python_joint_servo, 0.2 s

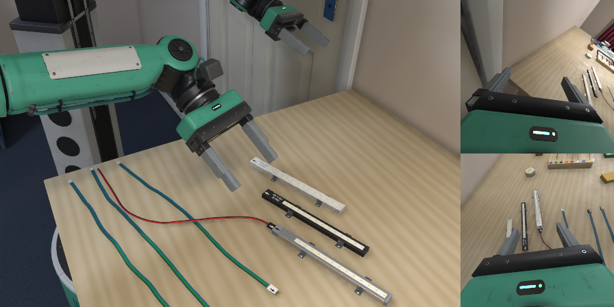R joints -18 52 -31 127 153 74 92, 407 -382 104, 71 -41 -58, -51 -86 -1, 80. L joints 6 33 -56 118 -29 -42 -109, 478 47 128, 83 -41 -39, -35 -91 21, 110. Torso joints 794. Camera 479 -901 538, -16 77 -61, 98 20 0
right.servo_j([-0.315, 0.901, -0.545, 2.211, 2.672, 1.295, 1.598])
right.gripper.move(0.080)
left.servo_j([0.103, 0.571, -0.983, 2.054, -0.500, -0.731, -1.907])
left.gripper.move(0.110)
torso.move(0.794)

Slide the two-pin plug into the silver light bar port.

finish()
